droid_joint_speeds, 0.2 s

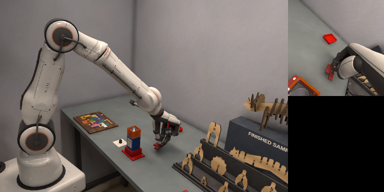R joints 25 11 123 46 21 -74, 584 -165 58, 0 0 -100, 100 -3 0, 1, tips 22 55 176, 34 76 178, 9 79 178, -14 58 88, -30 57 80. Torso joints 493. Base. Camera -255 -775 665, 70 62 -34, 67 -74 5

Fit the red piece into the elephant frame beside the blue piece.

[-0.29, -0.05, 0.05, 0.13, 0.23, -0.45, 1.00, 0.000, 0.000, 0.000, 0.000, 0.000, 0.000, 0.000, 0.000, 0.000, 0.000, 0.000, 0.000, 0.000, 0.000, 0.000, 0.000, 0.000, 0.000, 0.00]
